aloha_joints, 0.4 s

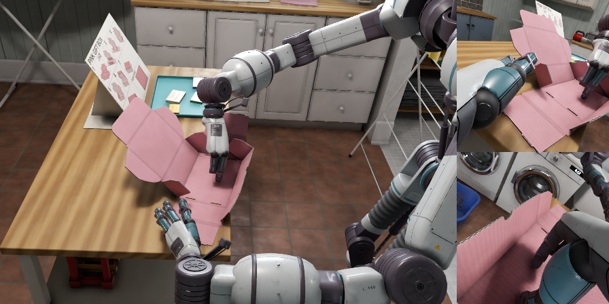R joints 58 36 -62 94 82 -64 -47, 614 -36 864, 0 0 -100, -1 100 0, 24, tips 21 27 153, 22 88 155, 9 54 93. L joints 37 36 -19 70 106 -78 -29, 657 255 883, -40 -67 -63, -78 61 -16, 35, tips 73 -128 91, 38 -177 119, 6 -189 126. Torso joints 549. Base. Camera 647 1052 1772, -4 -79 -61, -100 1 6
[0.654, 0.628, -0.334, 1.230, 1.842, -1.366, -0.512, 0.29, 0.073, -0.128, 0.091, 0.038, -0.177, 0.119, 0.006, -0.189, 0.126, 1.005, 0.628, -1.078, 1.649, 1.436, -1.125, -0.818, 0.21, 0.021, 0.027, 0.153, 0.022, 0.088, 0.155, 0.009, 0.054, 0.093, 0.549, 0.000, 0.000, 0.000]

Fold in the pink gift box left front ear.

[0.745, 0.660, -0.416, 1.219, 1.746, -1.461, -0.685, 0.29, 0.073, -0.129, 0.092, 0.037, -0.178, 0.119, 0.006, -0.189, 0.126, 1.004, 0.627, -1.080, 1.647, 1.435, -1.125, -0.818, 0.22, 0.021, 0.027, 0.153, 0.021, 0.091, 0.155, 0.009, 0.054, 0.093, 0.549, 0.000, 0.000, 0.000]
